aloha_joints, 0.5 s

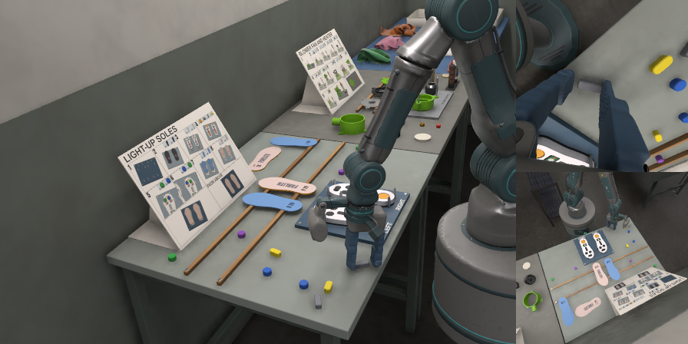R joints -52 16 138 -2 20 96, 262 296 817, 7 7 -99, 65 75 10, 45. Torso joints 79. Base. Camera -283 1122 1594, 63 -62 -46, -73 -67 -10
[-0.914, 0.280, 2.413, -0.041, 0.343, 1.670, 0.50, 0.079, 0.000, 0.000, 0.000]

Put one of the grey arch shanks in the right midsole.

[-0.914, 0.281, 2.412, -0.040, 0.345, 1.669, 0.37, 0.079, 0.000, 0.000, 0.000]
